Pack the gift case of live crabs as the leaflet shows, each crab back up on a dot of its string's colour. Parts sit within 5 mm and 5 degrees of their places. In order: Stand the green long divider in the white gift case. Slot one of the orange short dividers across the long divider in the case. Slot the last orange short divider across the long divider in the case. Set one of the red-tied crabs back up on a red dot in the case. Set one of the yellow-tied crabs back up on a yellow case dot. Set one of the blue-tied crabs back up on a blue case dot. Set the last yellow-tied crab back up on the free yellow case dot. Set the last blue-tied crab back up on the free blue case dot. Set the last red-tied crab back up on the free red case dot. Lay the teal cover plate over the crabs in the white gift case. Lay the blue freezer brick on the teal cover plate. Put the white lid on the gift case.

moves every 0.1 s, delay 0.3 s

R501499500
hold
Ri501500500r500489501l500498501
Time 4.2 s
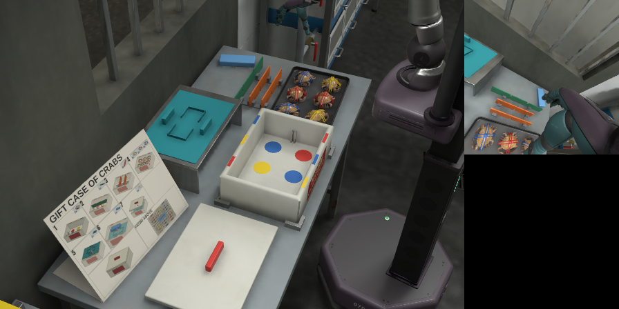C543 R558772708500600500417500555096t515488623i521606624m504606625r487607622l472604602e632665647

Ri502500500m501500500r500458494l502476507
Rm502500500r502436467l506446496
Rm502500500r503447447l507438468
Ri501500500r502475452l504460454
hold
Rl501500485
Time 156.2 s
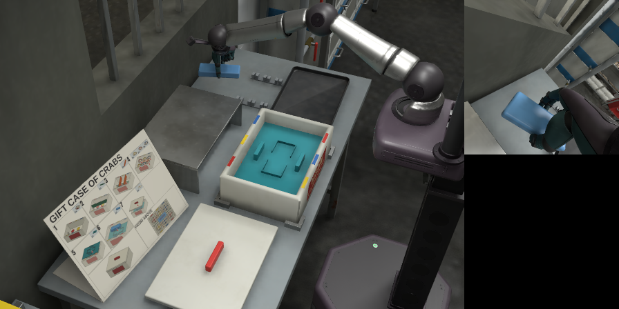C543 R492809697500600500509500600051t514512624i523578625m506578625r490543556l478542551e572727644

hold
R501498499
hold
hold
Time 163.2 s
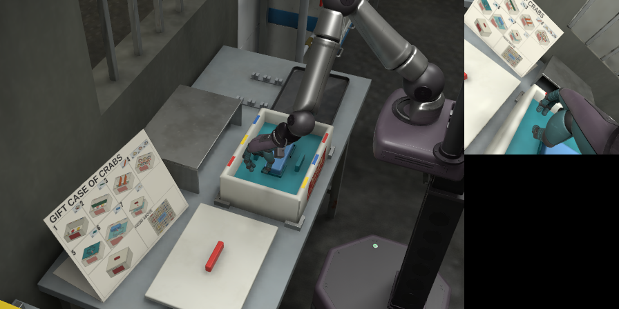C543 R523814570501600501407501538028t515526624i523569625m507569625r490540565l479539559e577692612

R471501442e479529464
R471502442
R471503443
R470505443
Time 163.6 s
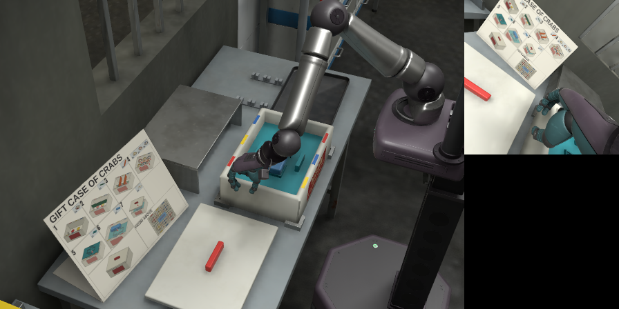C543 R511814549501600501407501538030t515524624i523569625m507570626r490540566l479539560e569700600

R470507444
R472510447
R475512452
R482512466
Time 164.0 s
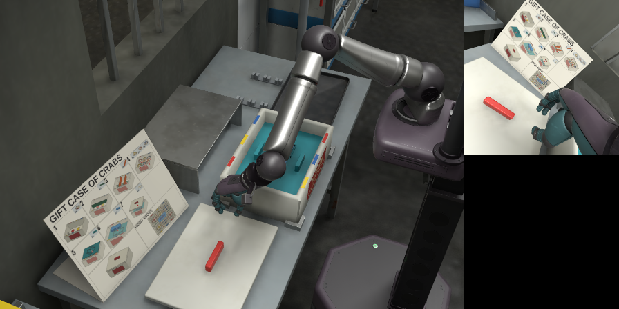C543 R500815529501600501407501538030t515524624i523569625m507570626r490540566l479539560e563711586

R490511480
R496507492
R499504497
hold
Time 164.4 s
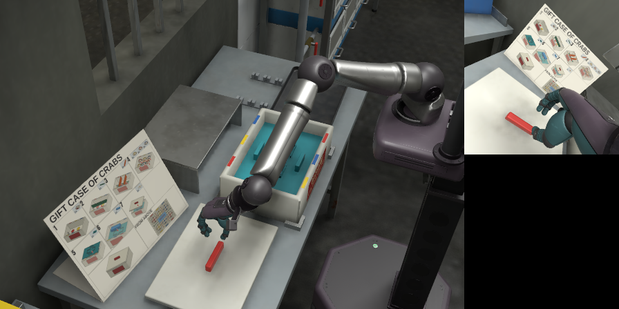C543 R491820513501600501407501538030t515524624i523569625m507570626r490540566l479539560e560725572

R501500500500500501500
hold
hold
hold
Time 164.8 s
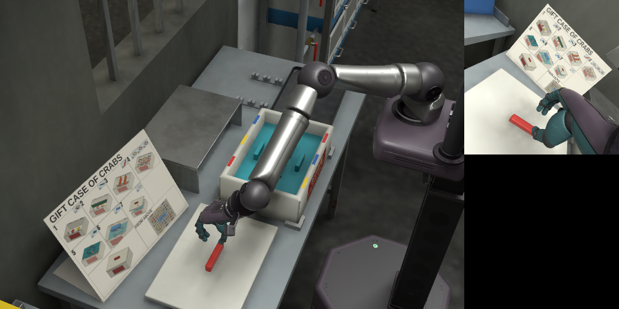C543 R491822511501600501407501538030t515524624i523569625m507570626r490540566l479539560e560728570

R501504503
R502510504
R502520506499501501500
R502527505
R502533503
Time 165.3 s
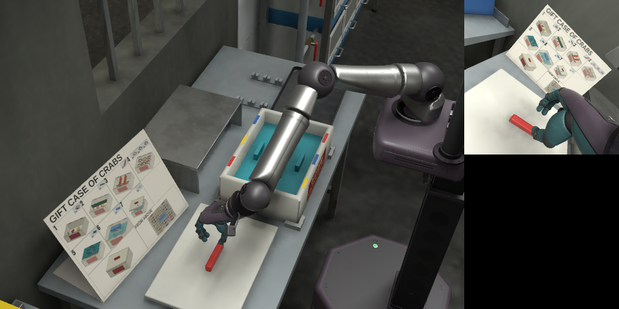C543 R490822511500600501407500538030t515524624i523569625m507570626r490540566l479539560e560728569

R502535502
R502533501
R502528501
R502521500
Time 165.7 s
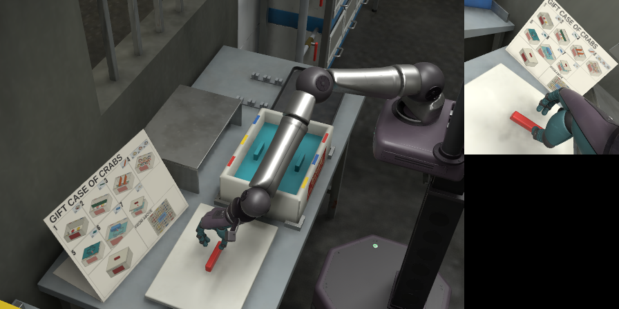C543 R491831513500600500408500538030t515524624i523569625m507570626r490540566l479539560e559733569

R501514500
R501508501
hold
hold
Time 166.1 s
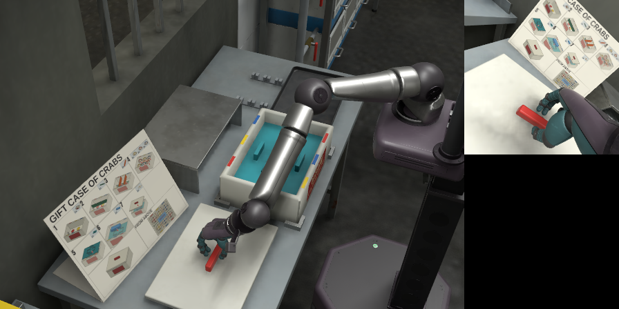C543 R491842513500600500408500538030t515524624i523569625m507570626r490540566l479539560e559741567

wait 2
Rt500504500i500496500m500494499
Rm500495500
Rt500504500i500496500m500495500
Rt500505500i500496500m500495500
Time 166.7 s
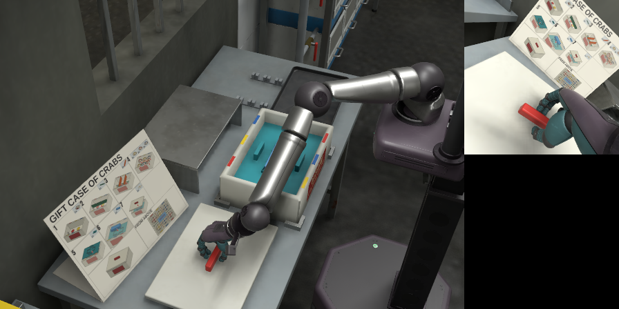C543 R491844513499600500408500538030t515524624i523569625m506569625r490540566l479539560e559742566

Ri500496500m500495500
Rt500505500i500496500m500495500
Rt500505500i500496500m500500499
R502500500t500505500i500496500m500501500
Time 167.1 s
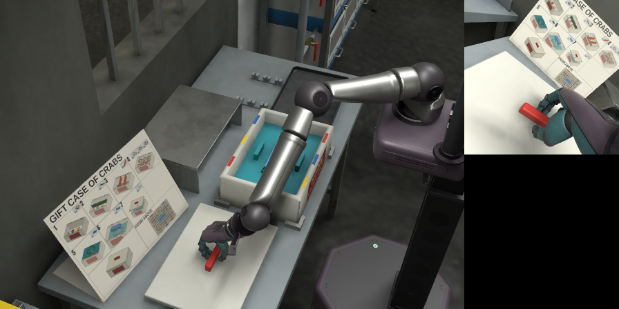C543 R491844513500600500408500538022t515527624i523565625m506564625r490540566l479539560e559742566

Rt500501499i500499500m500499499
Rt500507498i499497499m499494499r500500499l500500499
Rt501514495i499493497m499491497r500500497l501500497
Rt502519494i499491497m499490497
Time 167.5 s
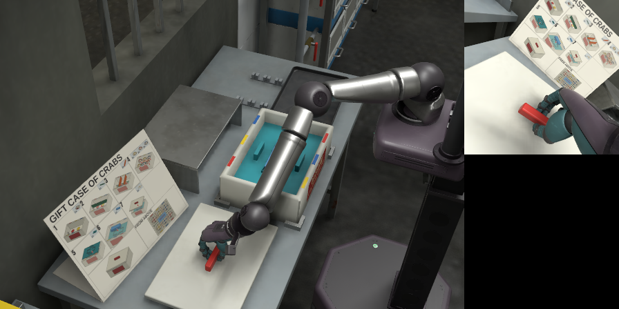C543 R491844513500600500408500538016t515531625i524561626m507563625r490540566l479539560e559742566

R502498501m500491496r500500497
R502492501r500500497l501500497
R501483501
R500467500i498492497r500500497
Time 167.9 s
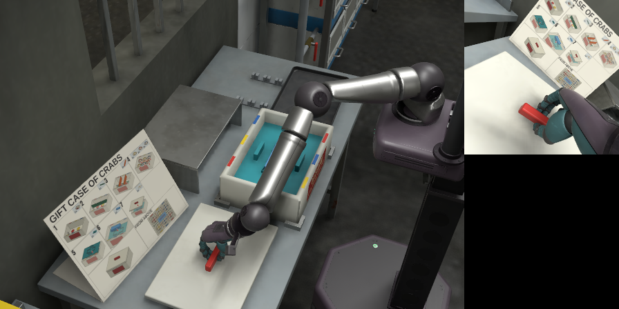C543 R491844513500600500408500538013t515532624i524560625m506560625r490540563l479539557e559742566

R501453501500500500500r500500497l500500498
R503441503
R505434506500500499500
R507432512r499501498l500501498
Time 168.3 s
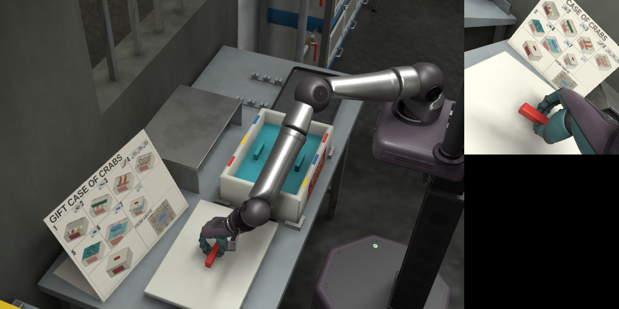C543 R491837513500600500408500539013t515532624i524560625m507560625r491540560l480539555e559739567

R511434517
R515438526501500499500
R519443532
R523450540500500498500r500502499l500501499
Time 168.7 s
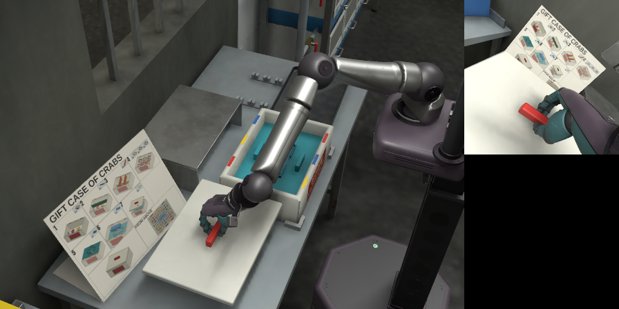C543 R492815516500600500408500539013t515532624i523560625m507560625r490540558l479540552e560724574

R527457546500500498500
R530466552
R532474555501500498500
R533482557
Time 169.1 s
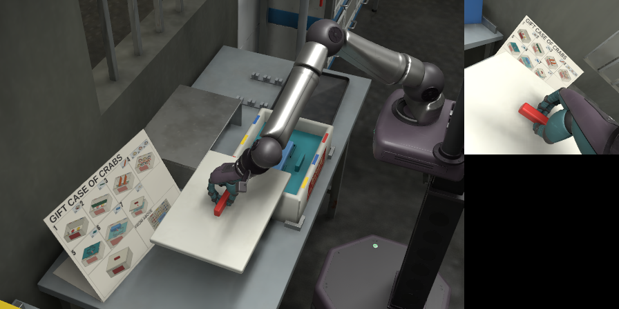C543 R499796527501600500408501539013t515532624i523560625m507560625r490542557l479541551e565706586

R534488558
R534494559
R534499560500501498500
R534503560
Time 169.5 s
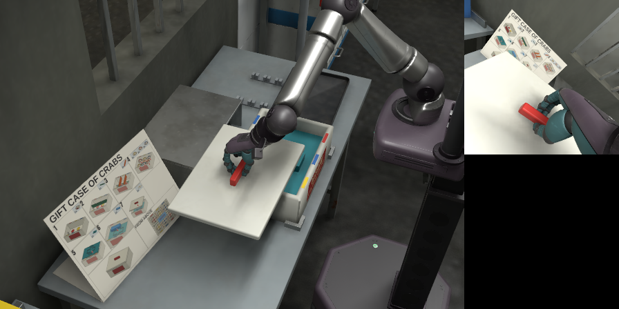C543 R510787547503600501408502539013t515532624i523560625m507560625r490542556l478541551e575692601

R534507559
R534511558501500499500
R534514558501500498500
R533518557
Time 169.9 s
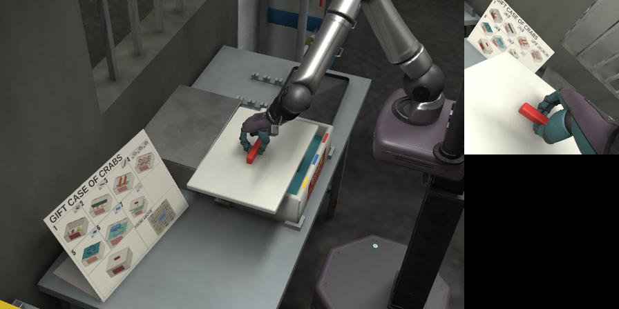C543 R522788568504600500408504539013t515532624i523560625m507560625r490542556l478541551e588682613

R533521556
R531524552500500499500
R528525546
R520522533501500499500
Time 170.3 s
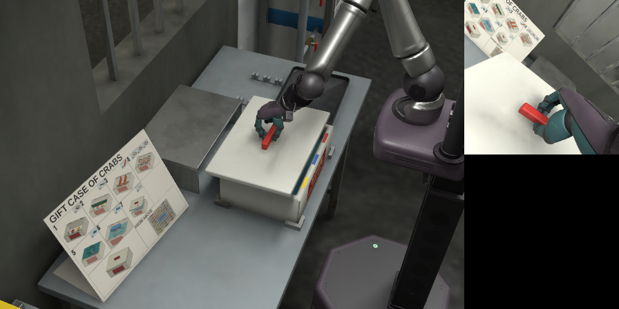C543 R533793588506600501408505539013t515532624i523560625m507560625r490542556l478541551e600676620

R512518520
R506511509
R503505504
R502501502500500500500
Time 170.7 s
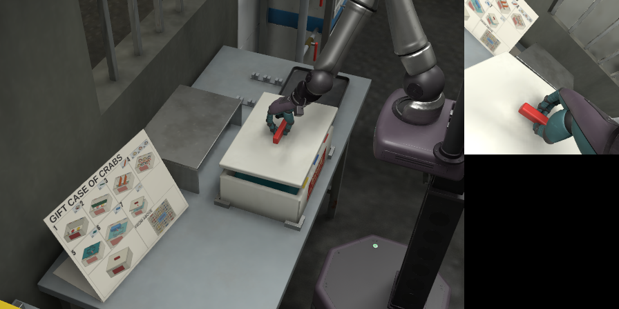C543 R542802603507600501408506539013t515532624i523560625m507560625r490542556l478541551e604676625

R502499501
hold
hold
hold
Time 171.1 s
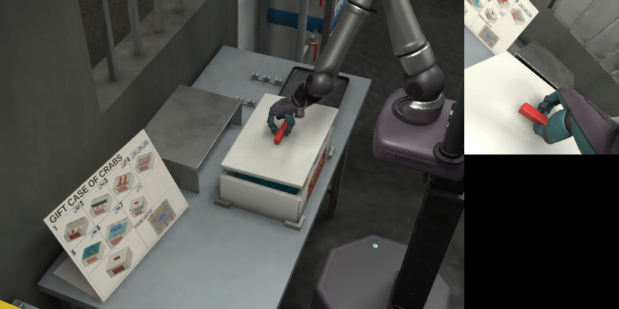C543 R543804604507600502408506539013t515532624i523560625m507560625r490542556l478541551e603677627

R501505499
R500511498501499501500
R500515497e483516511
R500514498
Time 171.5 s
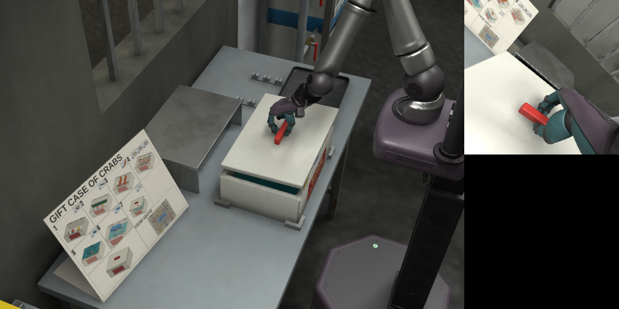C543 R543804604507600502408506539013t515532624i523560625m507560625r490542556l478541551e603677627

R501510497500499500500t500518494m499491496l500501500
R500506497
R500504497499499501500
R500504499497500501500
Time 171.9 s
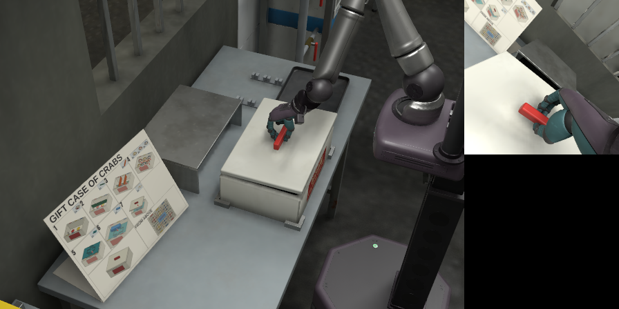C543 R543810604507600502408505538013t515532624i523560625m507560625r490542556l478541551e598682630

R499504502497500502500
R498503504497500501500
R497502504498500501500
R497501504499500501500
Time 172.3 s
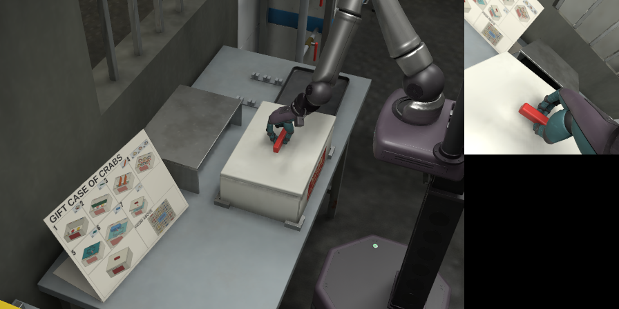C543 R542812603506600501408505538013t515532624i523560625m506560625r490543556l478542551e596684632

R498501503500500502500
R500501501501500503500
R503502500502500503500
R504503499501500503500
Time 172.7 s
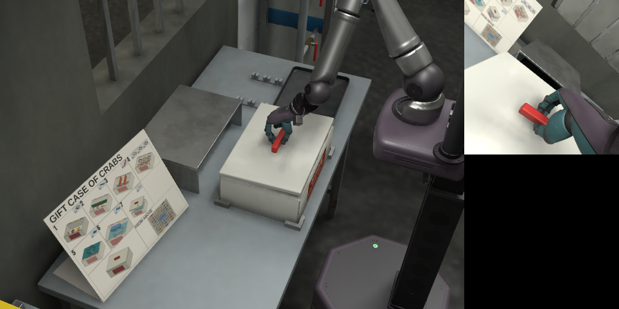C543 R541813604505600499407505538013t515532624i523560625m506560625r490543556l478542551e595686634

R504503499501500503500
R505503499501500503500
R504501499
hold
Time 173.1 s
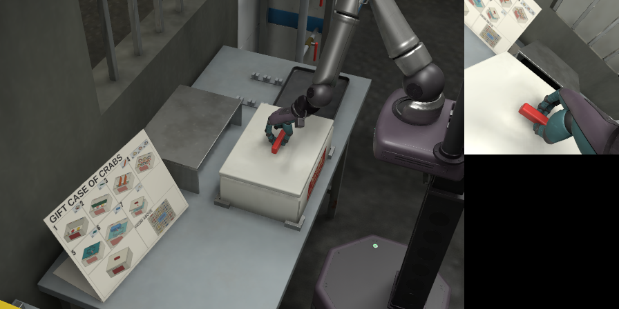C543 R541814604501600500407501538013t515532624i523560625m506560625r490543556l478542551e594688636

hold
hold
Rt501509498i500496499m500495498
R501498500t499500500i500499500m500499500
Rt500498500i500502500m500502500
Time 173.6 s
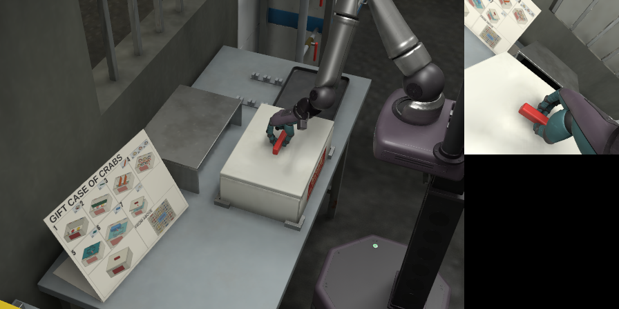C543 R542815604499600501407499538013t515532624i523560625m506560625r490543556l478542551e593689637

R501496500t500500499i500501500m500501500
R502491500t500499500i500502500m500502500
R502482500t500497500i500504500m500504500
R501468501t500483500i500517500m500517500r500499502l500498504
R501454501t500474500i500525501m500525500r500498506l500499503e543459472
R501445500t501478500i500522500m500523500r500499505l501498506e554455463
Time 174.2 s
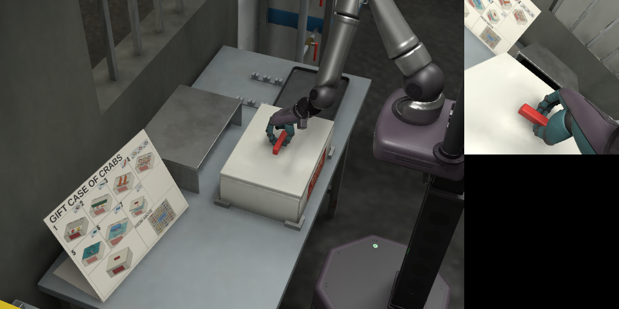C543 R542814604499600501407499538017t515530624i523562625m506562626r490543556l478542551e594688636

R502445500r500499503l501500503e557459459
R501456499r500500502l500500503
R500470500t500499500r500500502l500500502
R500484500i500501500r500500502
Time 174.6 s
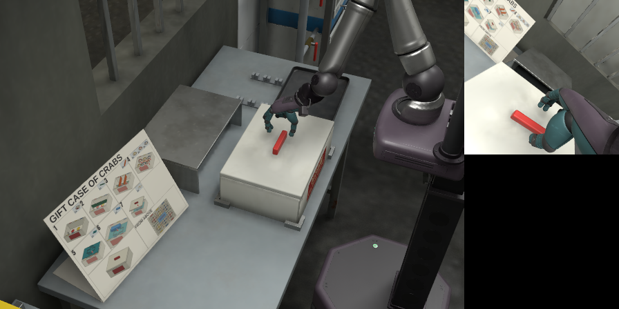C543 R542800604499600501407499538062t515508625i523585626m506585626r490541561l478540554e607675627

R501492501r500500502
Rr500500502l500500501
Rr500500502
hold
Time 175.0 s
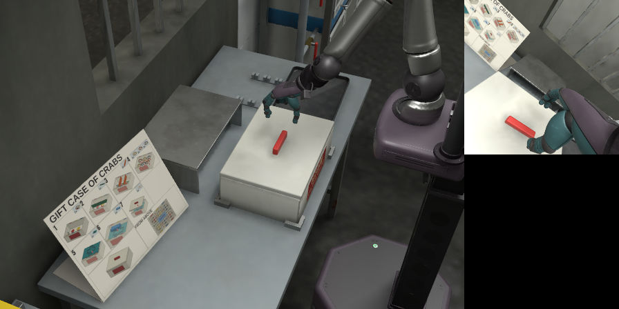C543 R542787604499600501407499538071t515504625i523589625m506590626r490541563l478540558e620667617

Rl501499501
hold
hold
hold
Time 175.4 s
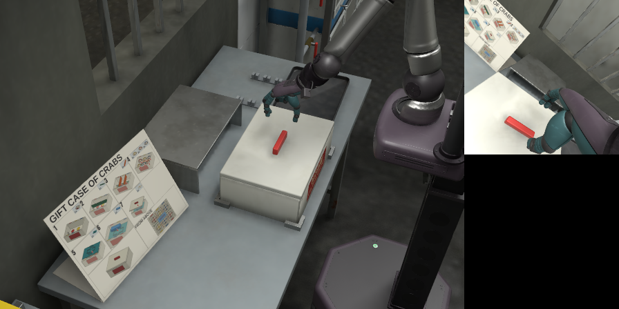C543 R542786604499600501407499538071t515504625i524589625m506590626r490541565l478540559e621667616

hold
hold
hold
hold
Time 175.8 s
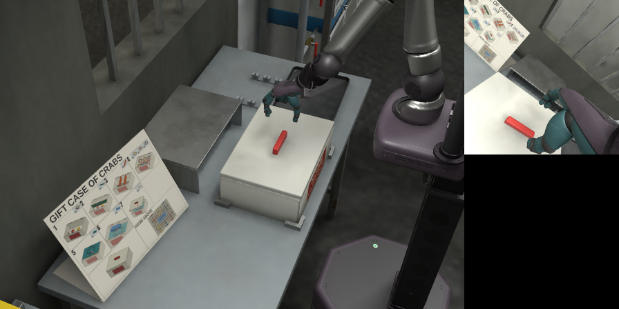C543 R542787604499600501407499538071t515504625i524589625m506590626r490541566l479539560e621667616

hold
